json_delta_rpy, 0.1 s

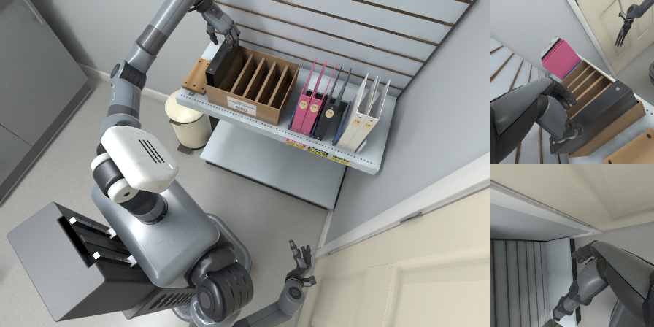R 351 -281 608, 60 78 -17, 38 -47 -80, 96, tips 17 -13 122, 29 106 123, 6 107 125, -18 107 121. L 589 409 993, 8 2 -100, -36 93 -1, 40, tips 17 -18 123, 26 -75 125, 6 -76 124, -15 -76 121. Base. Camera 89 -254 1752, 28 30 -91, 73 -68 0

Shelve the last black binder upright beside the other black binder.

{"left": {"position": {"x": -0.4, "y": 0.1, "z": -9.9}}}
